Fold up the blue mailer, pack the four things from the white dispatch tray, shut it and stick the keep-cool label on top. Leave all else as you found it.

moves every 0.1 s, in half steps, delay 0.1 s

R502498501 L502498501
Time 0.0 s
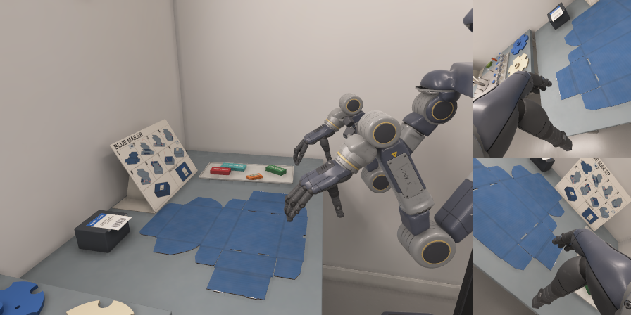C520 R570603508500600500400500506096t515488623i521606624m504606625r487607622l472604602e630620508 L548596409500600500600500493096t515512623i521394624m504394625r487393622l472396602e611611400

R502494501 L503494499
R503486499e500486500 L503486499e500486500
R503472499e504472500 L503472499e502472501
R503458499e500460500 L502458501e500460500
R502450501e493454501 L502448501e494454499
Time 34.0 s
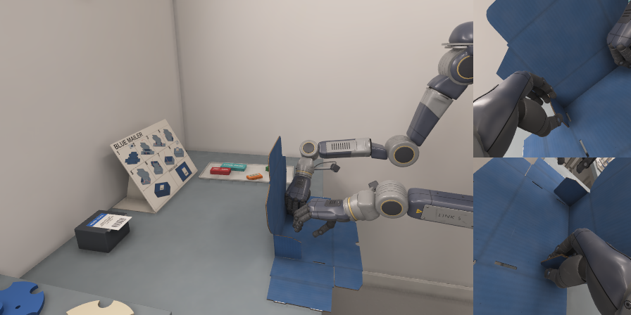C520 R556646486499600500454499411000t511536625i520548624m504548623r488547621l477547608e639589495 L553625430467591524580540456041t515479624i521422625m504424625r488422622l473420610e661594379

L517518466507528508500i500498500
L520522461509532509500
L521522454513536511500
L522522451513540513500
L526526444513544513500
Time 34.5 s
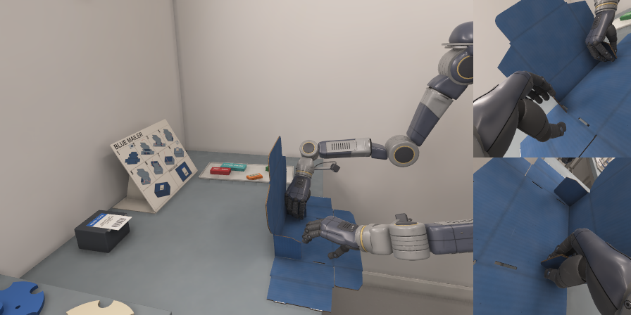C520 R556646486499600500454499411000t511536625i520548624m504548623r488547621l477547608e639589495 L559630419469585542558552438051t515487624i521420625m504420625r488420622l472418610e663593379

L530530437514550516500
L530530435516552517500
L530528441515550514500
L517516466510534507500
L504504491
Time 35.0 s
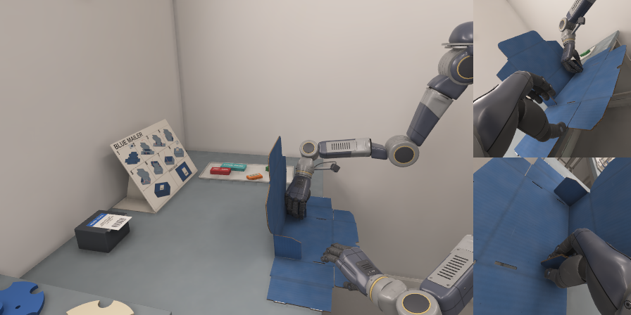C520 R556646486499600500454499411000t511536625i520547624m504548623r488547621l477547608e639589495 L567636404479574564522568430052t515487624i521420625m504420625r488420622l472418610e639596391

L500502500
hold
L497506501
L498542508
L498576517500502500500
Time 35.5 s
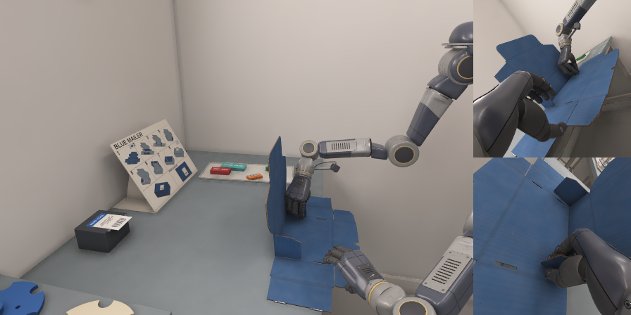C520 R556646486499600500454499411000t511536625i520548624m504548623r488547621l477547608e639589495 L567640404480574564521567429052t515487624i521420625m504420625r488420622l472418610e637596391

L504560533
L510522547498500499500
L510476543493500496500
L504438529485500495500
L504424538473500491500
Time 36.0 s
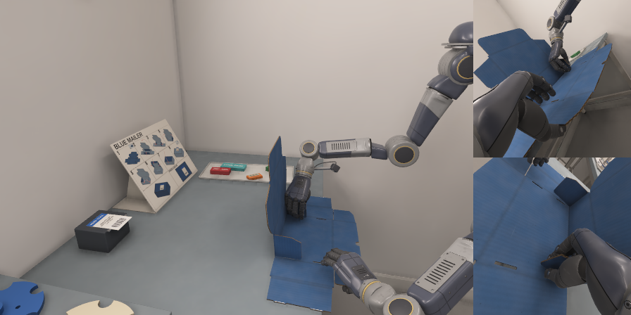C520 R556646486499600500453499411000t511536625i520547624m504548623r488547621l477547608e639589495 L569641413483578560522562425053t515488624i521420625m504420625r488420622l472418610e646596388

L508430560465500489500
L512448580462500487500t500498501
L513470589462500487500
L516496589472500493500
L516520584486498497500t501497500
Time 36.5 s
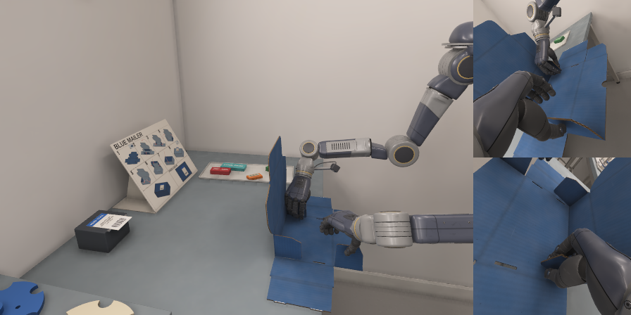C520 R556646486499600500454499411000t511536625i520548624m504548623r488547621l477547608e639589495 L574631433491595530526531409053t514488625i521420625m504420625r488420622l472418610e656595380

L516546571500498500500t501497500
L515558555510498503500
L504520513510490503500t501497499
L493470474503480499500e525490472
L503458463494468495500e535486462
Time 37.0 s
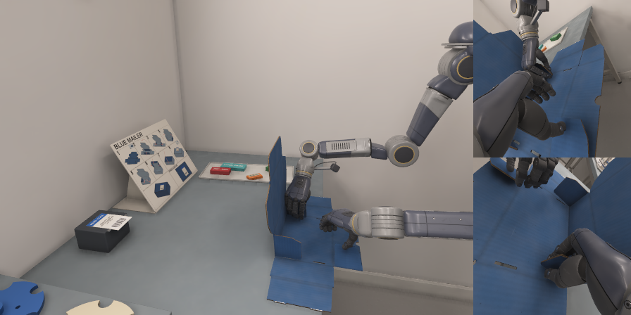C520 R556646486499600500454499411000t511536625i520548624m504548623r488547621l477547608e639589495 L576635441488594532534534412049t515484624i521420625m504420625r488420622l472418610e659593375

L521474470485460490500t500501500
L531484478480454486500
L533486483481452484500t500504500i500497500m500497500r500497500l500497500
L533496492486456488500t500508500i500493500m500493500r500493500l501495500
L531508504493464496500i500494500l501496500
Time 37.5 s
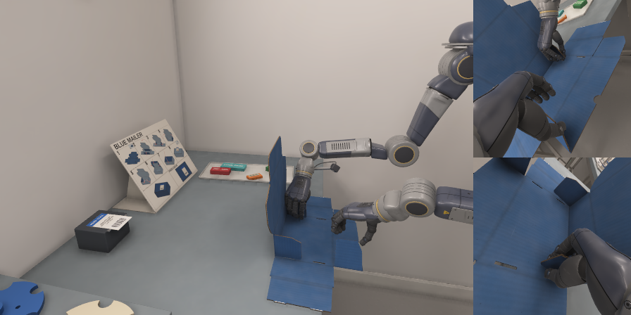C520 R556646486499600500454499411000t511536625i520548624m504548623r488547621l477547608e639589495 L585630435490599512569516430055t515488624i521417625m504417625r488417622l472414610e670589366

L530528529512480513500l500497500
L530546551530496529500l500498499
L531558563538504537500
L529562566539506538500
L527562567538506537500l499497499
